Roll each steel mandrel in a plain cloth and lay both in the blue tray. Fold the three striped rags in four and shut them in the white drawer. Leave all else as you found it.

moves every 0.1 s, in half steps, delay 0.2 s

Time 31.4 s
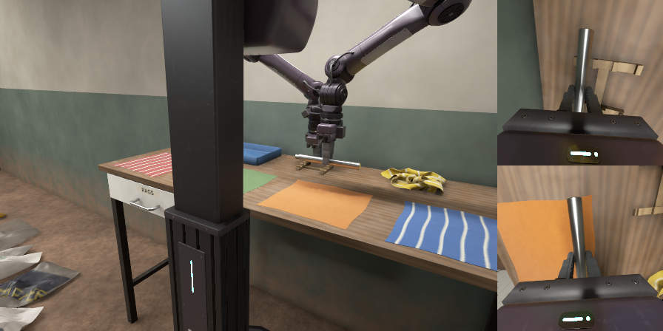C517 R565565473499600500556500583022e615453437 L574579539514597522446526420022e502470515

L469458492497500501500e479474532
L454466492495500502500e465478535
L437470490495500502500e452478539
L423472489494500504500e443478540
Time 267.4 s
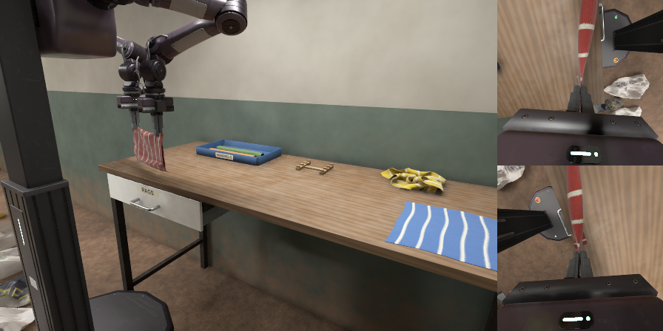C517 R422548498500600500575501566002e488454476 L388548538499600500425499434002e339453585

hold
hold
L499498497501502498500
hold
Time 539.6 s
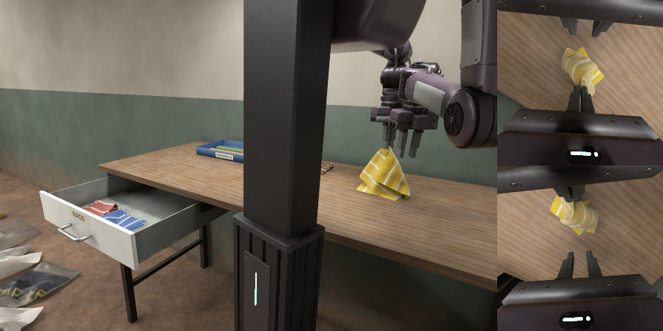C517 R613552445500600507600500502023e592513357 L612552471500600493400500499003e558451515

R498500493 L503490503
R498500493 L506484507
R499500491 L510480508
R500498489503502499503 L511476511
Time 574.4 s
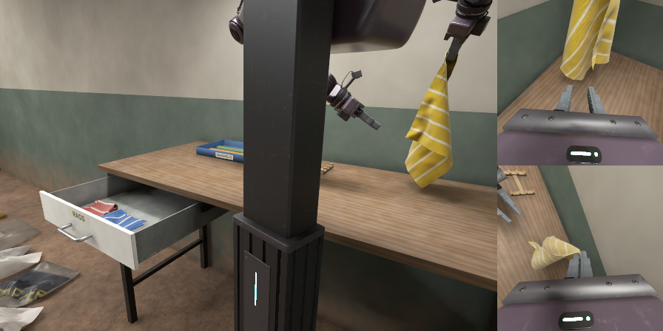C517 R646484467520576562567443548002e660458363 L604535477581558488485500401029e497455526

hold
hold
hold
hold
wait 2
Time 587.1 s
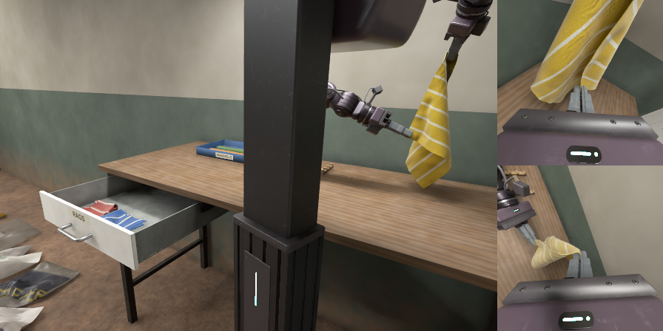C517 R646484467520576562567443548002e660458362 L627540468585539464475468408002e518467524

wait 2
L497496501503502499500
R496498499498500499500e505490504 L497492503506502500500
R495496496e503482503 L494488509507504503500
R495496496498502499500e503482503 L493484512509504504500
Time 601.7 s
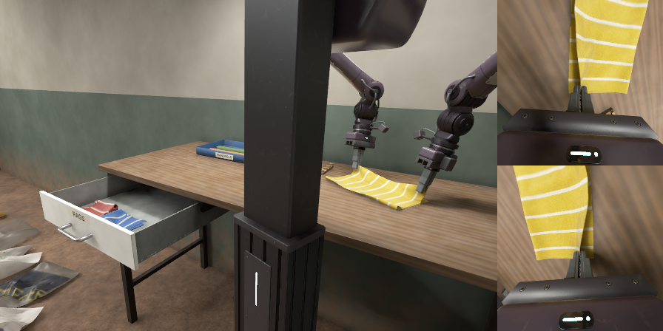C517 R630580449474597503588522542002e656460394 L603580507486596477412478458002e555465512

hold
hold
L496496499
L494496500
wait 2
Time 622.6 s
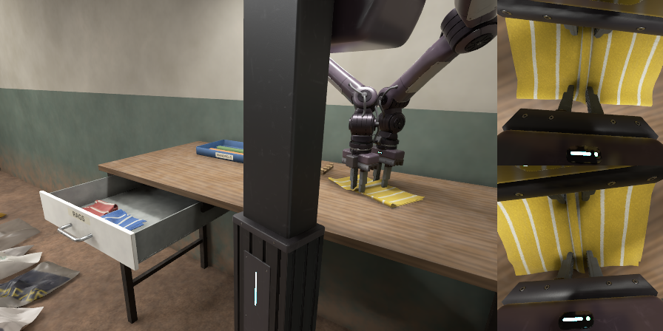C517 R615587481496600498456500590024e627470426 L592587470505600502545500410024e548472513

R500506496
hold
R498504495
hold
L499502497
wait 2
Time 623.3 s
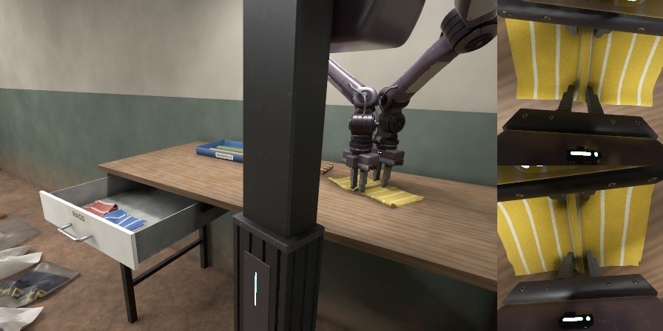C517 R615587481496600498456500590024e627470426 L592587470505600502545500410024e548473513

hold
R500504496499500502496 L498502499501500498496
hold
hold
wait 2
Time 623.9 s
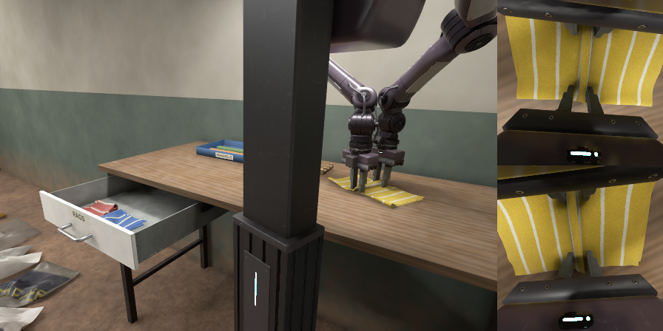C517 R615587481495600498456500590021e627470426 L592587470505600502545500410020e548473513

hold
R498504495500500500495 L499504497500500500496
hold
hold
R497504497 L498502499
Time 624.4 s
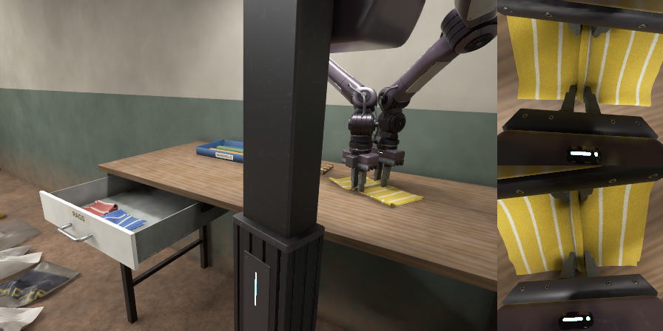C517 R615587481495600498456500590017e627470426 L592587470505600502545500410017e548473513

R497504497500500500495 L498502499500500500495
hold
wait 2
R497504497500500500496 L498504499502500501496
hold
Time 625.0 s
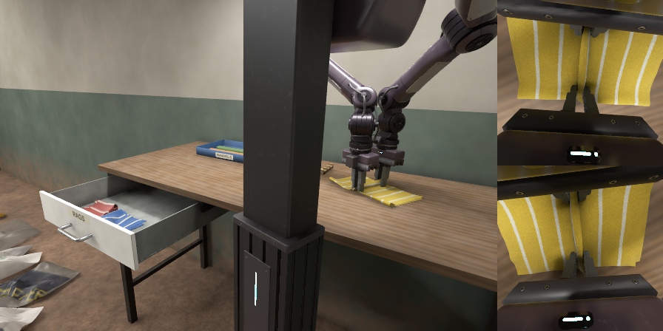C517 R615587481496600498456500590013e627470426 L592587469505600502545499410013e548473513

L498502499
hold
R497504497499500502497 L498502499500500500496
hold
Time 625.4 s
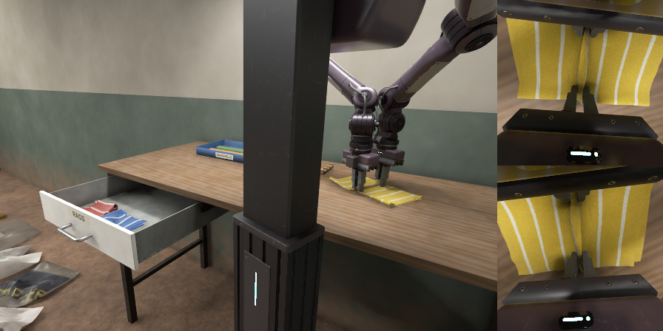C517 R615587481496600498456500590009e627470426 L592587469505600503545500410011e548473513

L497504501
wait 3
L497502501
hold
L498504499
hold
hold
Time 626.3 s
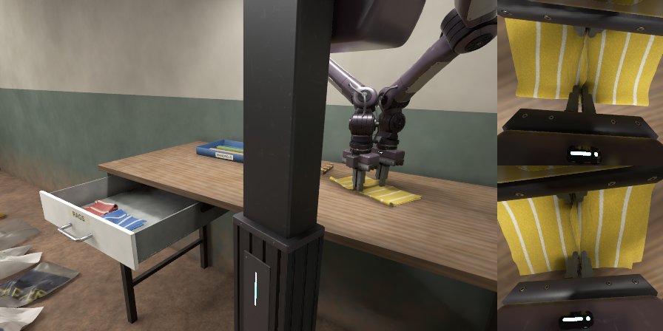C517 R615587481495600497456500590004e626470426 L592587469505600502545500411006e548473513

hold
hold
hold
L498502499
hold
R499502497
L498504499
R499504497
hold
hold
L498502499
hold
L498504499
hold
hold
hold
hold
hold
hold
hold
L498502499
hold
L498504499
hold
hold
hold
hold
hold
L498502499
hold
L498504499
hold
hold
hold
hold
hold
hold
L498502499
hold
L498504499
hold
hold
hold
hold
hold
L498502499
hold
L498504499
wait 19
L498500499
R499502497
R499500497 L498498499500500500495
R499498497
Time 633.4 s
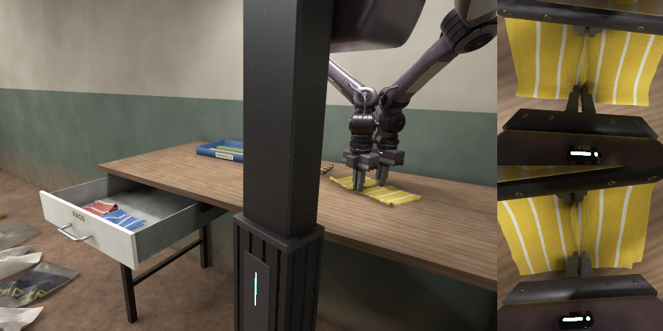C517 R615587481495600497456500590004e627470426 L592587469505600502545500410005e548473513

hold
L499498497
hold
L499498497
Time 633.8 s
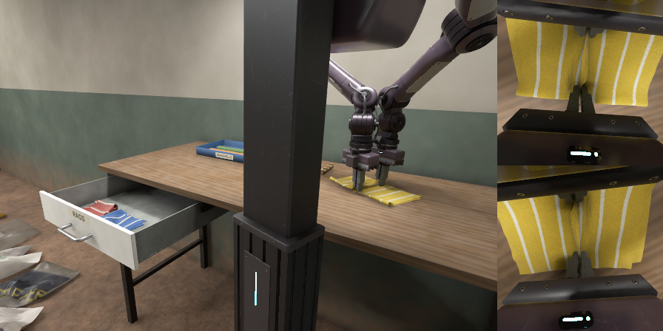C517 R615587481495600497456500590004e627470426 L592587470505600502545500410003e548473513

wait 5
R499498497 L499498497
R499496497
R499494497 L499496497
hold
hold
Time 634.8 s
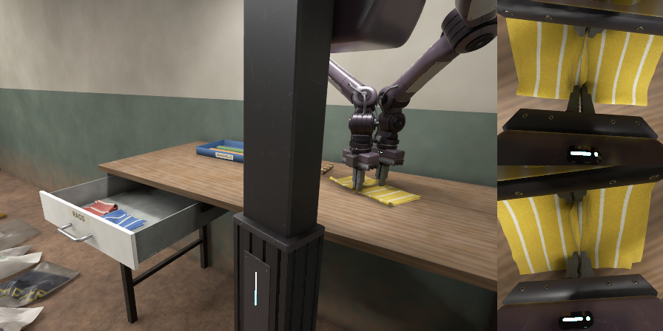C517 R614587481495600497456500590004e627470425 L592586470505600502545500410003e547473513

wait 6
R500494496 L499496497
R500492496 L499492497
R499488497 L501488498
R499484497 L501486498
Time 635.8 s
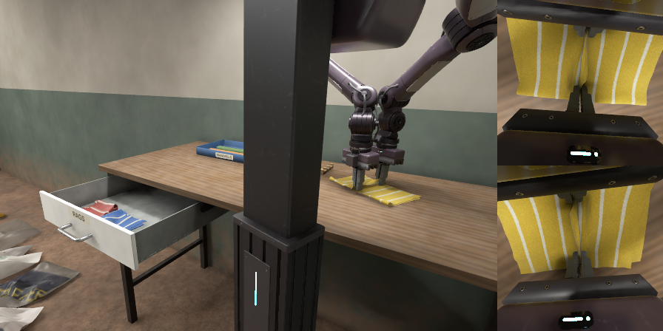C517 R614586481495600497456500590004e628469425 L591586470505600502545500410003e547472513

R499482497 L499484497
R499482497500498500500 L498484499
R500482496 L499484497500502500500
R500482496 L499482497
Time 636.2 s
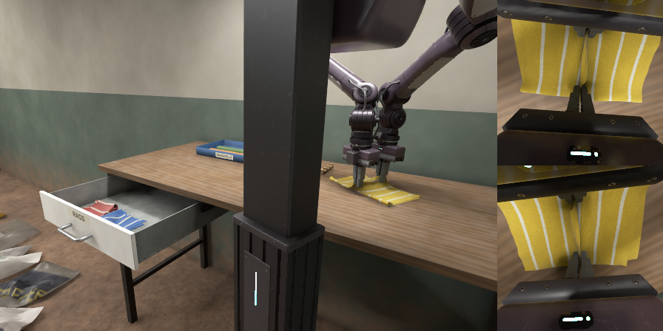C517 R614583481495600497456500590004e630467425 L592583470505600502545500410003e547471514

R500482496 L498482499
R501482498 L499482497
R499482497 L499484497
R499484497 L499486497
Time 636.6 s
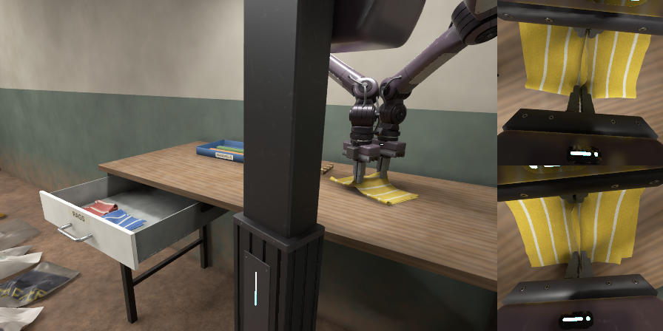C517 R615579481495600497456500590004e632465425 L591579470505600502544500410003e546469516

R500488496 L499488497
R500492496 L499492497
L499496497
hold
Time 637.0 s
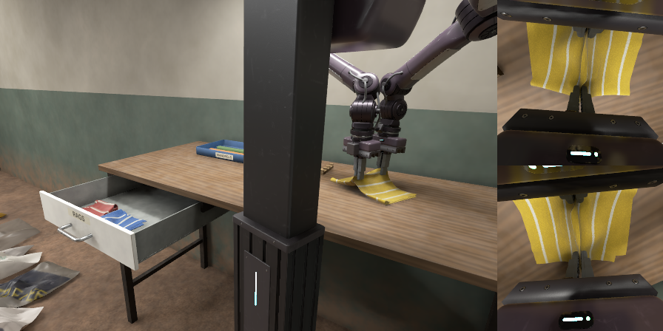C517 R614576481495600497455500590004e633463424 L592576470505600502544500410003e546468516

R501498498
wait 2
R499496497 L499496497
R499492497 L499492497
R501488496 L499488497
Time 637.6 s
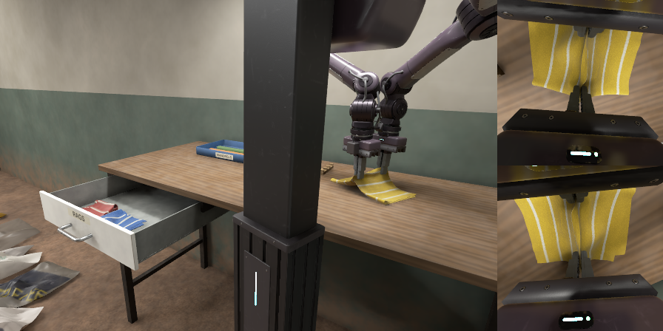C517 R614576481495600497455500590004e633463424 L591576470505600502544500410003e546468516

R500484496502500501500 L499484497
R499478497 L501480498e507486503
R499474497 L501476498502500501500
R501474498 L499474497
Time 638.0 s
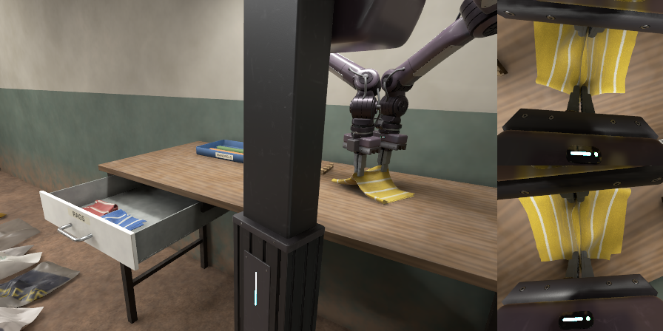C517 R614573481495600498456500590004e635461423 L592573470505600502544500410003e546466517

R500474496 L499472497
R499472497 L499472497
R499470497 L500472496
R500470496500502500500 L499472497
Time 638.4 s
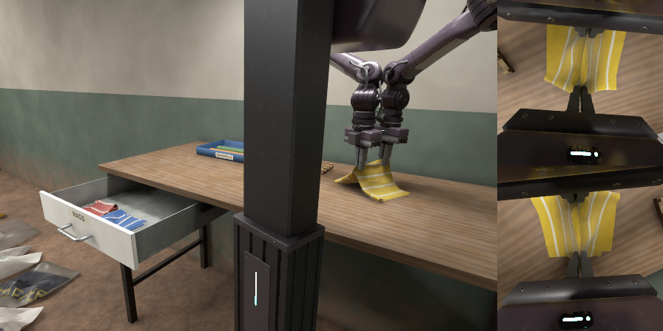C517 R615567481495600498456499590004e638458422 L592567470505600503544500410003e546463518

R501470496 L499470497
R500468496500502500500 L499468497499504502500
R500466496500504500500 L498466499
R500466496500506500500 L498466499500504500500
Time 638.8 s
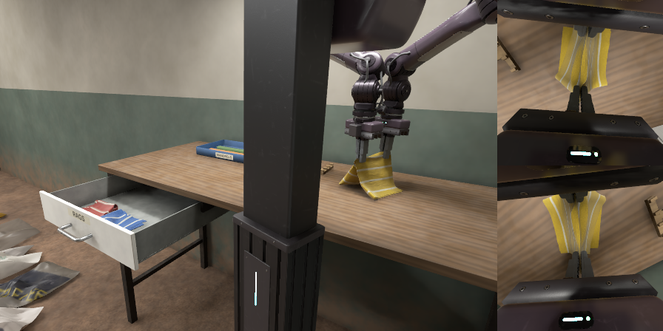C517 R615561481495600498457499590004e640454421 L592561470505600502543500410003e546460520

R500466494500506500500 L498466499500506500500e502476505
R501468492500508500500 L500468500502510501500
R504472489500512500500 L503472499502512501500
R504478484500516500500 L505478498500516500500
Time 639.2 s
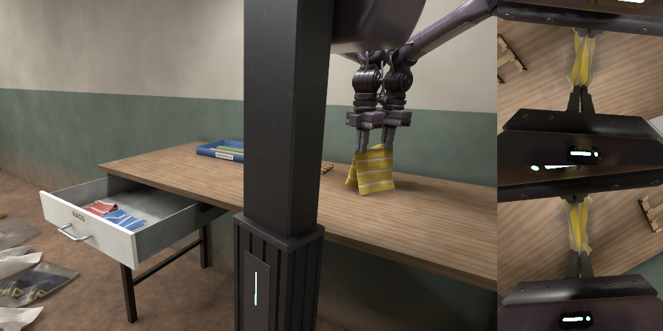C517 R615553480495600499461499592004e643451419 L591554471505600503538501408003e546456521

R505486483500518500500e511492487 L507486498500518500500
R506490479500522500500 L510490497500522500500
R509494478500524500500 L510494497500524500500
R510498476500526500500 L512496498500526500500
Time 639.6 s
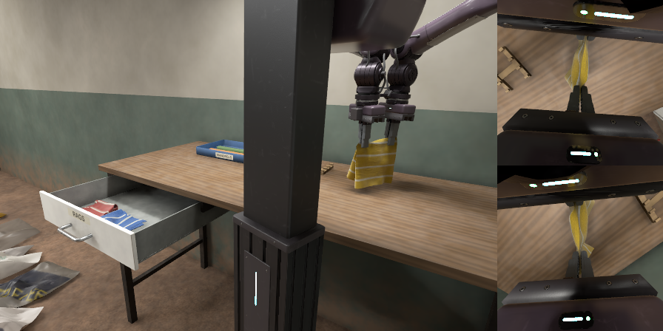C517 R616550477495600499475499597004e646449416 L593550471505600502525500403003e546453521

R508498473500526500500 L512498496500526500500e514484497
R508496473500526500500 L512498496500526500500e517480496
R508496473500526500500 L513496499500528500500e513488494
R508498475500526500500 L512496498500528500500e510490495
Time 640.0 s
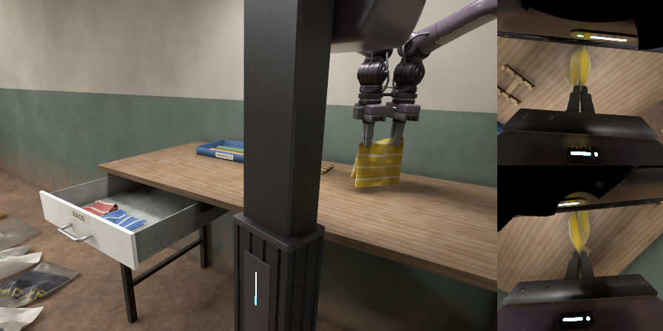C517 R619550472495600500494499600004e650450410 L596550470505600501505500400003e549450520

R508498475500526500500 L512496498500526500500
R510496476500526500500 L512496498500526500500
R510496476500528500500 L512496498500526500500
R508498475500528500500 L512498498500526500500
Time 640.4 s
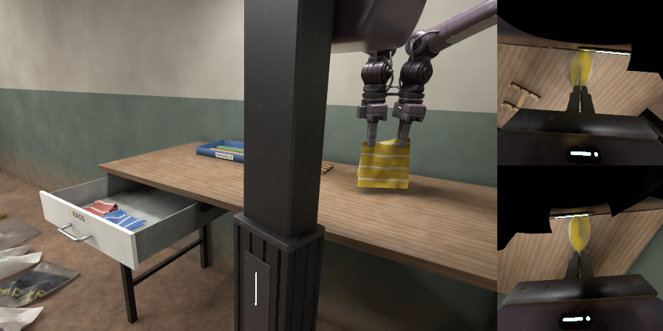C517 R621549467495600501515499599004e653451404 L599549470505600499485500401003e551448520

R508498475500526500500 L512498498500526500500
R508498475500526500500 L510496497501526498500
R508496475500526500500 L510496497501526498500
R508496475500526500500 L512498498500528500500
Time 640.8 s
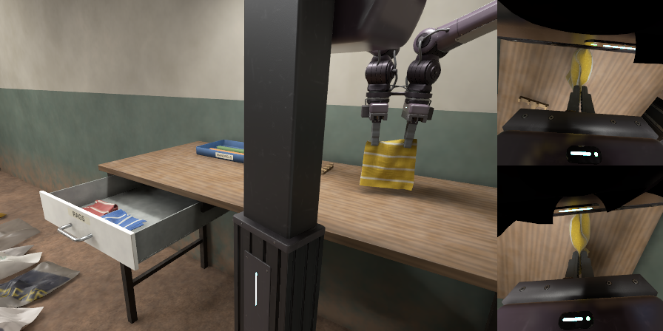C517 R623549462495600503535499594004e656453398 L602549470505600499465500406003e552447519

R509498478500526500500 L511498500500528500500
R507498477500526500500e508496480 L512496498500526500500
R504498478499526502500 L514496497500526500500
R504498480500526500500 L515498495500526500500e517490490
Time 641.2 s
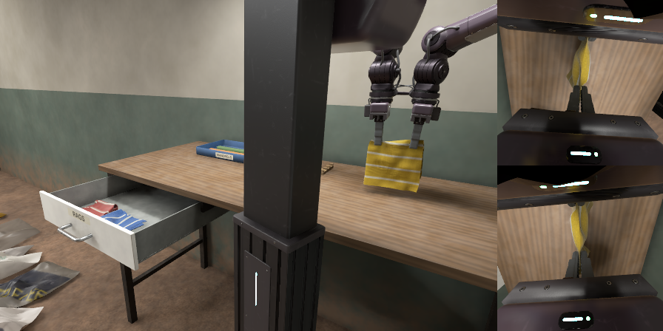C517 R625549457496600504553499585004e658453392 L605548470505600497447500415003e554446518

R504498480500526500500 L515498495500526500500e520490487
R500498483500526500500 L517498494500526500500e520490487
R498500482500526500500 L517498494500528500500
R498498484500526500500 L518498492500526500500
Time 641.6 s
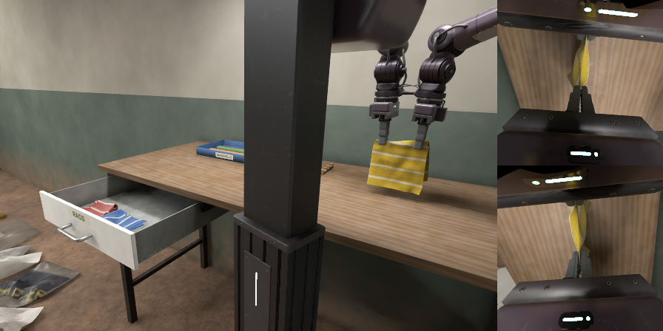C517 R626548453496600504569500572004e659453388 L608548469504600497431500428003e558443515

R500498485500526500500 L518500492500526500500
R497498486500526500500 L520498493500526500500
R496500483500528500500 L520498493500526500500
R498500484500528500500 L518498492500528500500
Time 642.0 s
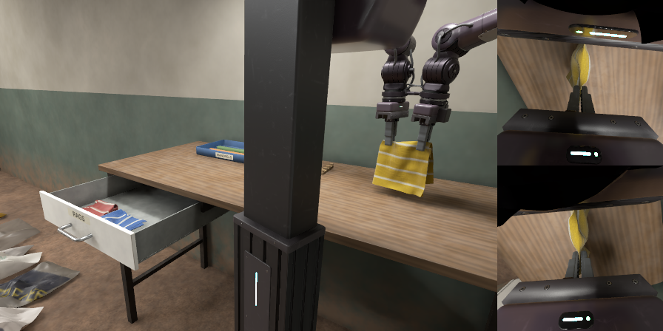C517 R626548450497600505582500557004e660455384 L613548468502600496418500443003e562442512

R498498484500526500500 L518498492501528498500
R498498484500526500500 L517498494501526498500
R498498484500526500500 L517500494500526500500
R497498486500526500500 L519500495500526500500
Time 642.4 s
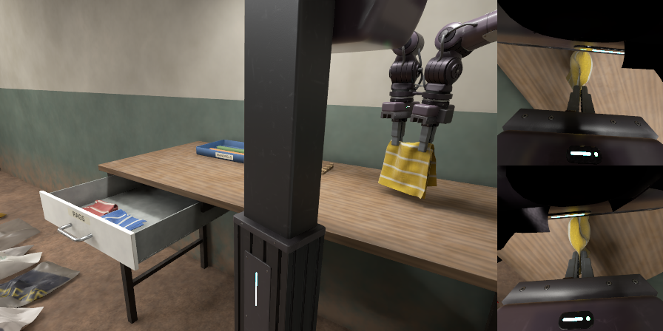C517 R626548446498600506592500538004e660456381 L618548466502600496408500462003e566441509

R497500486500526500500 L520498493500526500500
R497500486500526500500 L518498492498526499500
R498498484500526500500 L517498494500526500500
R498498484500526500500 L517498494500526500500e522490476
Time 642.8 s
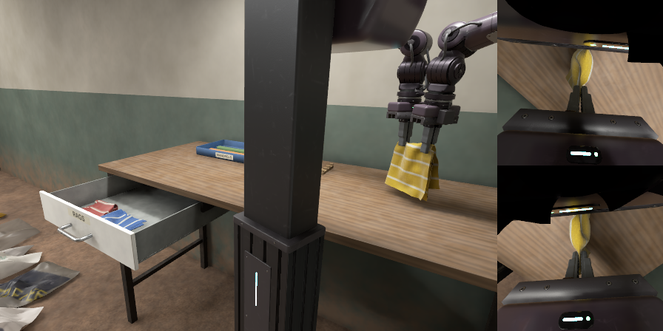C517 R626549443499600506598500519004e660457377 L623548465501600495402500481003e570440505

R497498486500526500500 L517498494500526500500
R497498486500526500500 L517498494501526498500
R497500486500524500500 L516500493501524498500
R496500488500520500500 L513498494500522500500
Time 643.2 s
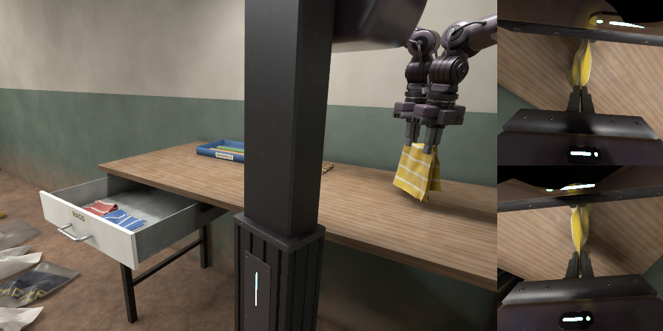C517 R626548440500600506600500499004e660458374 L627548464500600495400500501003e574439500

R497498490500516500500 L510498497500518500500
R498498493500512500500 L507498498500512500500
R498498495498508499500 L502498501500506500500
hold
